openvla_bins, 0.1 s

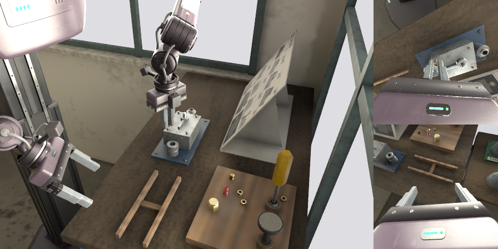R -221 133 702, 68 55 48, 9 60 -80, 98. L -58 -5 937, 0 80 59, 75 -39 53, 12. Base. Camera 1463, 0 -80 -60

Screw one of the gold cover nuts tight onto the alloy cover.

128 128 128 128 128 128 228 128 129 130 128 128 128 20 128 128 128
